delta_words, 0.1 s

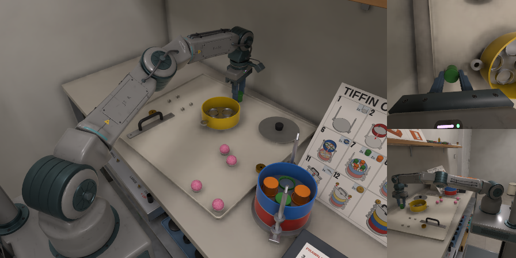R 142 633 956, 2 100 2, -64 3 -77, 34. Base. Camera 668, -3 64 77, 100 5 0

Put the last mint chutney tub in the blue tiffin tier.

R up 18 near 1 tipaway 0 close 2
